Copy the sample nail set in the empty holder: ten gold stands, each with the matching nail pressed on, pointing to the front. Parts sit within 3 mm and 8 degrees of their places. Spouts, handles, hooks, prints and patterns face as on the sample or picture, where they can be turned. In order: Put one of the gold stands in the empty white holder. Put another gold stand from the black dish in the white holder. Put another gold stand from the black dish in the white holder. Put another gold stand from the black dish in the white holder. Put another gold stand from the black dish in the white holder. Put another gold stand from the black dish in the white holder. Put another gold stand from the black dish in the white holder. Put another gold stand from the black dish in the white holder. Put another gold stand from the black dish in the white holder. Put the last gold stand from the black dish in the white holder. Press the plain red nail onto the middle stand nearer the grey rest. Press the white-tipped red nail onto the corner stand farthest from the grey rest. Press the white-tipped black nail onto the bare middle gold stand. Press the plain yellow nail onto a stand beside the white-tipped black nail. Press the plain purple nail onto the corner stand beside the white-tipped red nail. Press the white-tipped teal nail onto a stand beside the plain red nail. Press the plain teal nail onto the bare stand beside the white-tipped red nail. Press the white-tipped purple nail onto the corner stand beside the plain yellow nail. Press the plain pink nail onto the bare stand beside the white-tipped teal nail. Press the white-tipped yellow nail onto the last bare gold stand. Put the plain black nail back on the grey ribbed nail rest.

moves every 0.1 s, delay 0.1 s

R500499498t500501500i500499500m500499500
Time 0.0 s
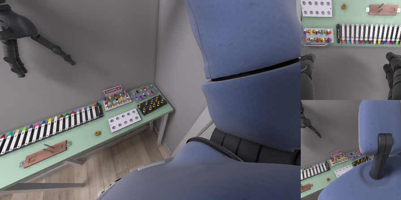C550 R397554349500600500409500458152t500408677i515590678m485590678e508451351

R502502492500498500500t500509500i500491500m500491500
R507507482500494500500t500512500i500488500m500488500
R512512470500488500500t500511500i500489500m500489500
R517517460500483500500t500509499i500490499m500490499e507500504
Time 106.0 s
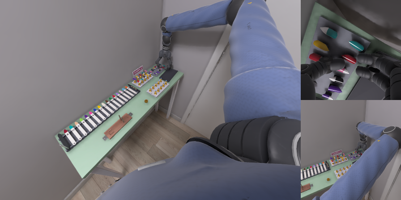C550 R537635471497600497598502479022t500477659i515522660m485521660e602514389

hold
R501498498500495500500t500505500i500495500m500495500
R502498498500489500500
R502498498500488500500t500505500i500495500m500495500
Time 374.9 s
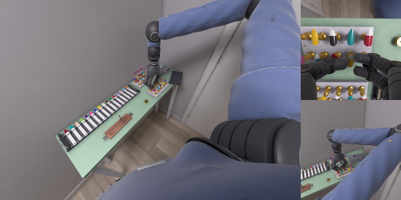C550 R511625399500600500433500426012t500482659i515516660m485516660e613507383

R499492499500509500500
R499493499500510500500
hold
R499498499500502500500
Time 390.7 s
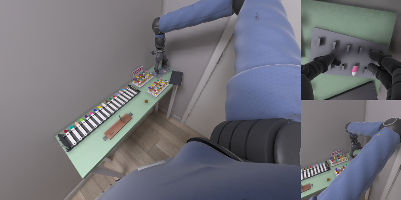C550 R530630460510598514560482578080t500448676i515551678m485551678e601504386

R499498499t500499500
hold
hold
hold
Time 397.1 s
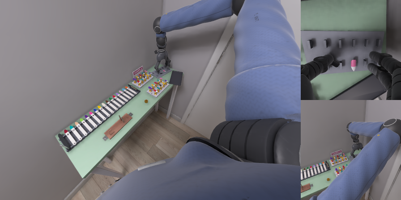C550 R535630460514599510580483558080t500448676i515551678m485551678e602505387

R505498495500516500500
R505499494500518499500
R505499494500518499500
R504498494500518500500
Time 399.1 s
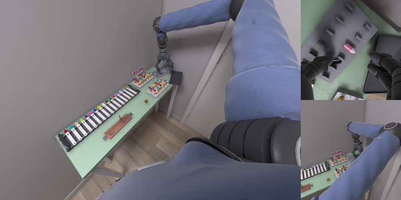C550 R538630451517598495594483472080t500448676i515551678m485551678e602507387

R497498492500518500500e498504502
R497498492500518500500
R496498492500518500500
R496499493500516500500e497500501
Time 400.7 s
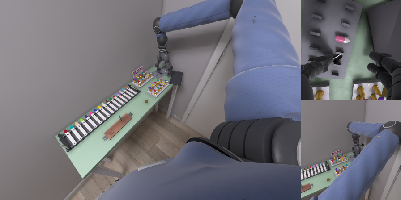C550 R536630447513598489578482440080t500448676i515551678m485551678e602508388

hold
hold
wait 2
R501498497501501500500
R503498496
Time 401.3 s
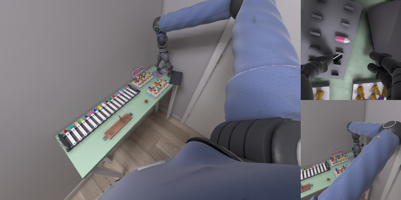C550 R536630446514598489578483439081t500448676i515551678m485551678e602508387

R504498496501501500500
R503498496
R503498495
R503499495
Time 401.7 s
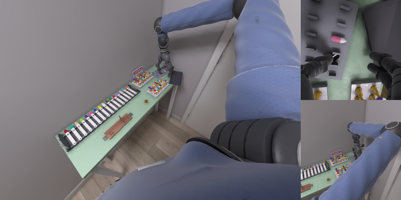C550 R538630445513599490577483439081t500448676i515551678m485551678e605508387

R503499496
R502498496
R501498497
hold
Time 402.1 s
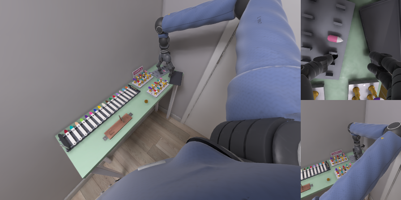C550 R539630444513599490577483439081t500448676i515551678m485551678e606508386

hold
hold
hold
R500498497500501500500
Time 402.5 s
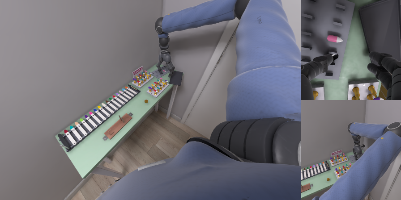C550 R539630444513599490577483438081t500448676i515551678m485551678e606508386

R501498495500503500500
R502498495
R502498496
R502498496
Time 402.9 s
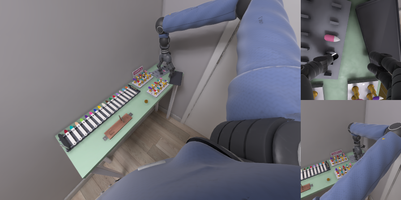C550 R540630443513599489575483437081t500448676i515551678m485551678e608508385

R502499497
R501499498
hold
hold
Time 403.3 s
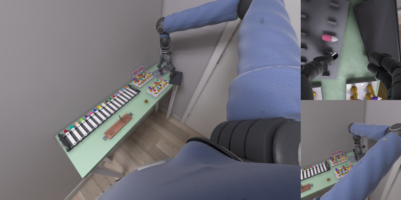C550 R541630442513599489576483437081t500448676i515551678m485551678e608508385

hold
R501498497500499500500
R503498496500498500500
R504498495500498500500
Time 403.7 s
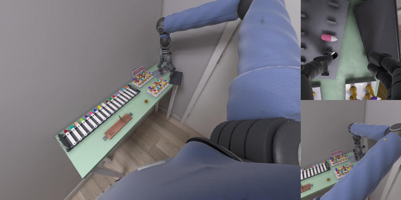C550 R541630441513599489576483438081t500448676i515551678m485551678e609508385

R503498495500498500500
R502498495500500500500
R501499495
R501499494500503500500
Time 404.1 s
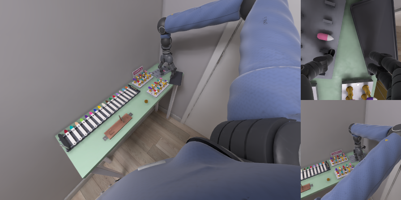C550 R543630440513599489577483438081t500448676i515551678m485551678e611508384

R501498494500505500500
R501498494500506500500
R501498495500506500500
hold
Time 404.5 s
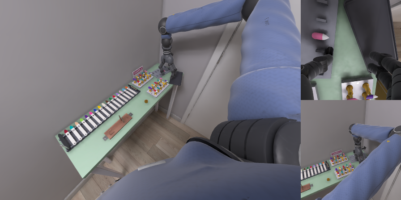C550 R543630438512599489571483432081t500448676i515551678m485551678e613509383

hold
hold
hold
R501499499500502499500
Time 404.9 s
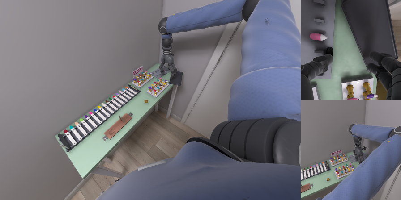C550 R543630438512599488571483432081t500448676i515551678m485551678e613509383

R502499500500504500500
R502498500500504500500
R503498500500504500500
R502498499500504500500
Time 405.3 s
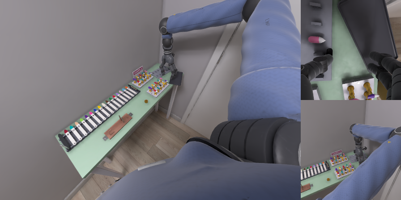C550 R544630438512599487567483428081t500448676i515551678m485551678e614510383

R502498498501503500500
R502498498
R502498497
R502499497
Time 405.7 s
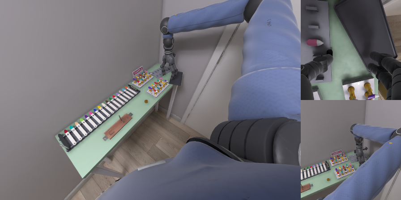C550 R545630438511599488565484426081t500448676i515551678m485551678e616510383

R503499497
R503498497499499499500
R502497497498498498500
R501498497498499498500e490497504
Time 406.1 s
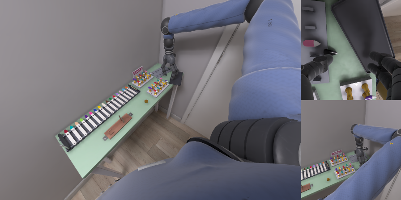C550 R547630437513598487566482427081t500448676i515551678m485551678e615510383

hold
R500499498499500499500
R500500498498500499500e489494503
R500499499499500499500e489491502
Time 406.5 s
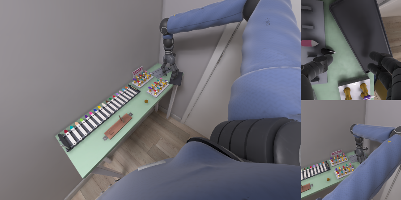C550 R547630437514598484565479427081t500448676i515551678m485551678e612508383

R499496499501500500500e497493499
R498493498503500502500e506497496
R496491498504500503500
R496489498505498505500
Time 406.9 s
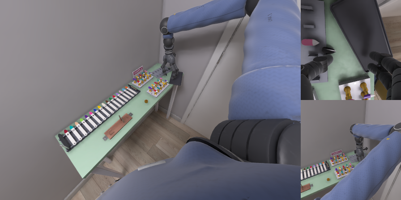C550 R546628437512598487566483427081t500448676i515551678m485551678e614504381

R496490498506496505500
R497493497
R499496498501499501500
R499499499500500501500
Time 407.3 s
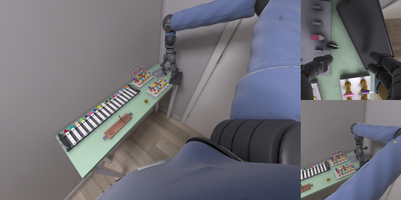C550 R545626437508599493569490429081t500448676i515551678m485551678e619504379

hold
R500498499500502500500
R500496500497510498500
R500496501494520496500
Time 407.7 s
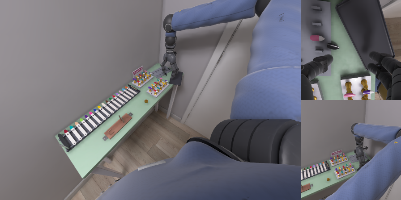C550 R545625437508599489561486422081t500448676i515551678m485551678e619505379

R499498503496527497500
R499500502499531499500e500508503
R499501501500532500500
R497501501500531500500
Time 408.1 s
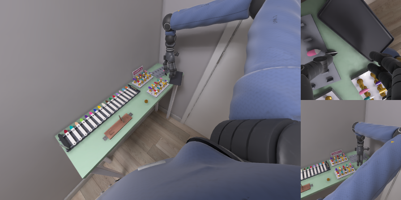C550 R545626438503599484518483403081t500448676i515551678m485551678e618508381

R495503502500529500500
R494504503500526500500
R494504502500521500500
R496504500500514500500
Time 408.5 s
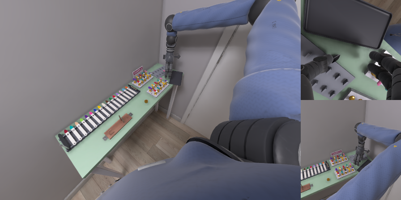C550 R542628439498599483485483403081t500448676i515551678m485551678e621513381

R497503499
R498502498
R497500498500498500500
R497499497500494500500
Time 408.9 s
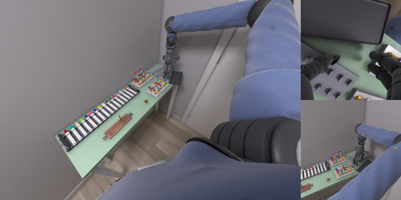C550 R541630439497599483482483403081t500448676i515551678m485551678e620514381

R498499496500490500500e494496502
R499498496500488500500
R499498496500487500500
R499499496500486500500
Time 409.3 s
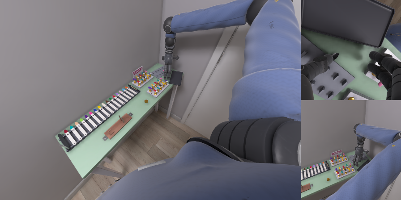C550 R541630438500599483498483402081t500448676i515551678m485551678e618512382

R499498495500486500500
R500498495500486500500
R500498495501487500500
R500498494501488500500
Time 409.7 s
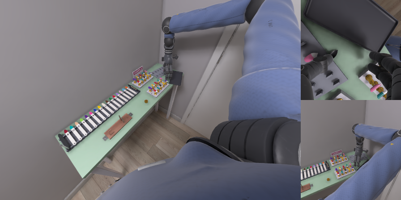C550 R541630437503599484519483403081t500448676i515551678m485551678e617511382

R500498494500489500500
R501499495500489500500e495496501
R502499495500489500500
R502498494500489500500
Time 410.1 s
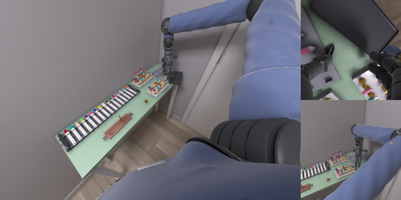C550 R542630435506599484535483408081t500447676i515551678m485551678e616508382

R503498495500489500500
R504498497500489499500
R504495499500488499500
R502491501500487500500
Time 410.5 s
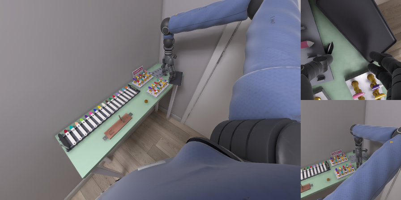C550 R544629434509599486551483416081t500447676i515551678m485551678e616507381

R499488502500485500500
R496486503500486500500
R496490502500491500500
hold
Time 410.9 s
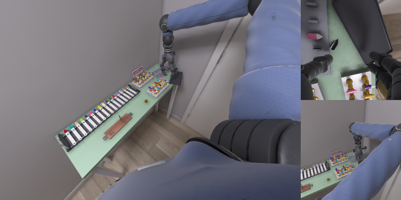C550 R543625436511599487566483427081t500447676i515551678m485551678e614503381

hold
hold
hold
hold
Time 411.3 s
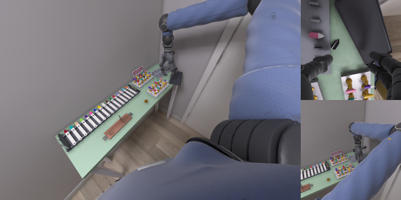C550 R543625436511599487566483427081t500447676i515551678m485551678e614504381

hold
hold
hold
hold
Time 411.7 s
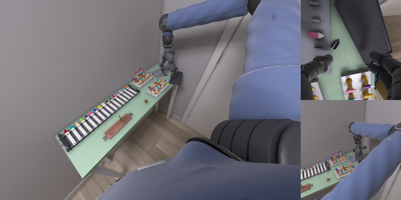C550 R543625436511599487566483427081t500447676i515551678m485551678e614504381

hold
hold
hold
hold
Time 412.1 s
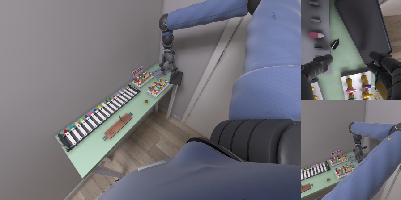C550 R543625436511599487566483427081t500447676i515551678m485551678e614504381

hold
hold
hold
hold
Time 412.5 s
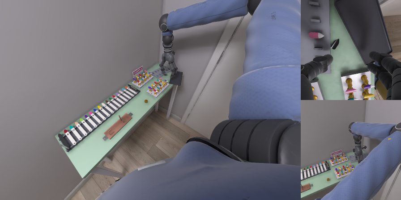C550 R543625436511599487566483427081t500447676i515551678m485551678e614504381

hold
hold
hold
hold
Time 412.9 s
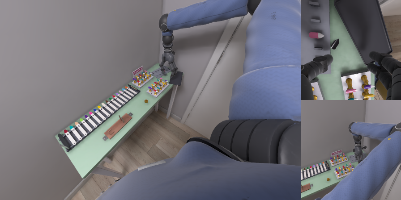C550 R543625436511599487566483427081t500447676i515551678m485551678e614504381

hold
hold
hold
hold
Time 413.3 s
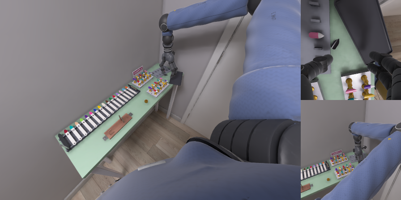C550 R543625436511599487566483427081t500447676i515551678m485551678e614504381

hold
hold
hold
hold
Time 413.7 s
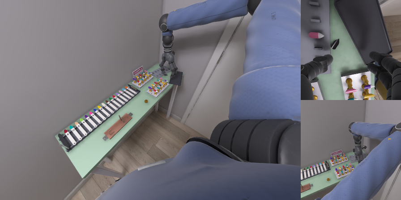C550 R543625436511599487566483427081t500447676i515551678m485551678e614504381

hold
hold
hold
hold
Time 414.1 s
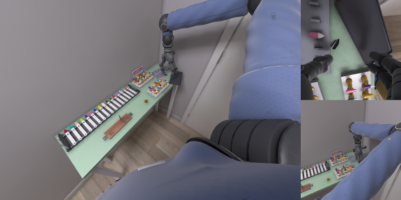C550 R543625436511599487566483427081t500447676i515551678m485551678e614504381

hold
hold
hold
hold
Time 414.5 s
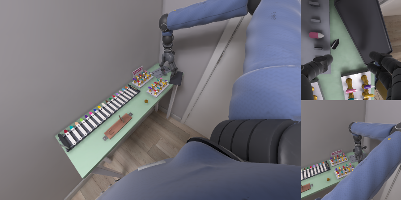C550 R543625436511599487566483427081t500447676i515551678m485551678e614504381

hold
hold
hold
hold
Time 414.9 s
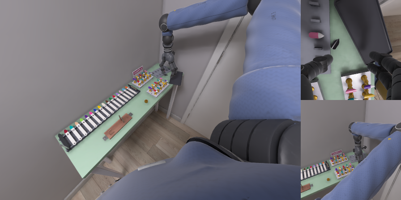C550 R543625436511599487566483427081t500447676i515551678m485551678e614504381

hold
hold
hold
R499495499500506499500
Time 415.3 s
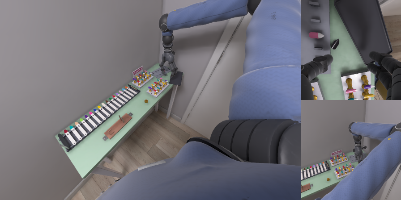C550 R543625436511599487565483426081t500447676i515551678m485551678e614504381

R499491500500514499500e498499501
R498491502500522500500e501503501
R497492503499528500500e503507501
R497494503499531500500e503510502
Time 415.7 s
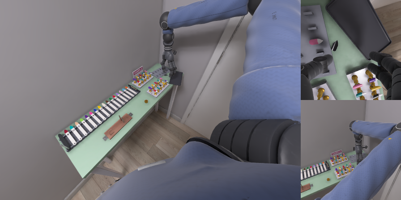C550 R542622437507598484540482410081t500447676i515551678m485551678e614504381

R496494505499532500500e503510502
R496495505499532500500
R496496505499532500500
R496497505499531500500
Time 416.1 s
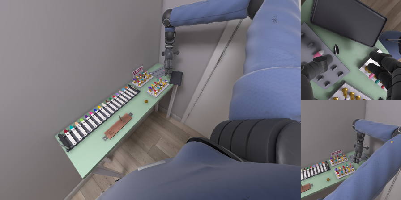C550 R540621440498598480487480403081t500447676i515551678m485551678e617508381

R496497505499532501500
R496498505499532501500e512511497
R496499505499532501500
R495499505500531501500
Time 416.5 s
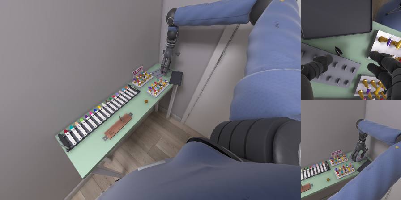C550 R538621443488598483443479421081t500447676i515551678m485551678e622513380

R496500504500531501500
R496501504499532501500
R496502504499532501500e515513494
R496503503500532501500e516512493
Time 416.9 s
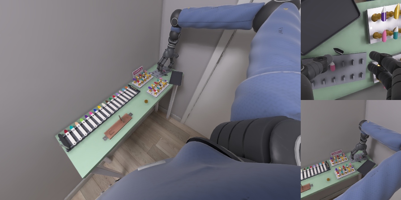C550 R536622445481597489416477451081t500447676i515551678m485551678e629519377

R497504502500531502500e516514493
R498505501500524502500
R499506500500516501500
R499506500501509500500
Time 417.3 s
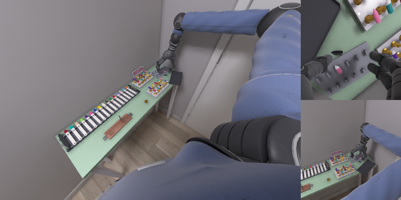C550 R535625446476597496404476485081t500447676i515551678m485551678e634524375

R499506499
hold
hold
hold
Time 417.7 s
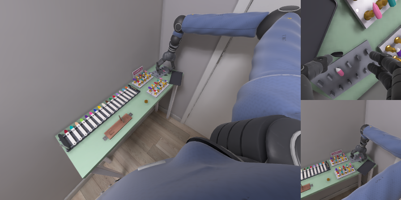C550 R535627446476597498404476488081t500447676i515551678m485551678e635525375

hold
hold
hold
hold
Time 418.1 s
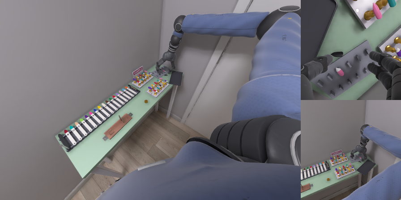C550 R535627446476597498404476488081t500447676i515551678m485551678e635525375

R498502499500502500500
R497505500499503500500
R498506499499502500500
R499505499500501500500
